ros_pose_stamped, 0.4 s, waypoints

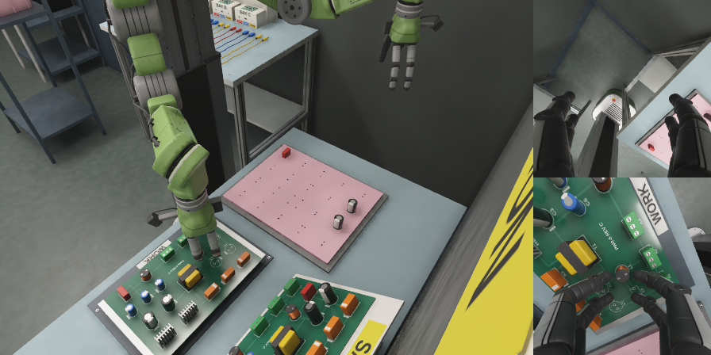R 414 -359 31, 0 0 -100, -88 47 0, 29, tips 18 -22 147, 18 23 146, -18 21 146, -18 -21 146. L 473 294 191, 0 0 -100, 64 -77 0, 126, tips 18 74 147, 18 -74 147, -18 -74 147, -18 74 147. Base. Camera 829 -576 682, -49 50 -71, 73 68 -3
right_pose: {position: {x: 0.4143, y: -0.3588, z: 0.0306}, orientation: {x: 0.513, y: -0.859, z: 0.000, w: 0.001}}
right_gripper: {position: 0.0287}
right_thumb: {thumb_x: 0.0184, thumb_y: -0.0217, thumb_z: 0.1466}
right_index: {index_x: 0.0184, index_y: 0.0230, index_z: 0.1460}
right_middle: {middle_x: -0.0184, middle_y: 0.0207, middle_z: 0.1463}
right_ring: {ring_x: -0.0184, ring_y: -0.0209, ring_z: 0.1463}
left_pose: {position: {x: 0.4725, y: 0.2940, z: 0.1914}, orientation: {x: 0.940, y: 0.342, z: 0.000, w: 0.001}}
left_gripper: {position: 0.1261}
left_thumb: {thumb_x: 0.0184, thumb_y: 0.0740, thumb_z: 0.1466}
left_index: {index_x: 0.0184, index_y: -0.0741, index_z: 0.1465}
left_middle: {middle_x: -0.0184, middle_y: -0.0741, middle_z: 0.1465}
left_ring: {ring_x: -0.0184, ring_y: 0.0741, ring_z: 0.1465}
base: {forward: 0.0000, left: 0.0000, turn_left: 0.000}

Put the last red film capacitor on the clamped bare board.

right_pose: {position: {x: 0.4029, y: -0.3019, z: 0.0619}, orientation: {x: 0.513, y: -0.858, z: -0.001, w: 0.001}}
right_gripper: {position: 0.0271}
right_thumb: {thumb_x: 0.0184, thumb_y: -0.0215, thumb_z: 0.1467}
right_index: {index_x: 0.0184, index_y: 0.0210, index_z: 0.1470}
right_middle: {middle_x: -0.0184, middle_y: 0.0213, middle_z: 0.1464}
right_ring: {ring_x: -0.0184, ring_y: -0.0210, ring_z: 0.1461}
left_pose: {position: {x: 0.4724, y: 0.2943, z: 0.1914}, orientation: {x: 0.940, y: 0.342, z: -0.001, w: 0.000}}
base: {forward: 0.0004, left: -0.0001, turn_left: 0.000}
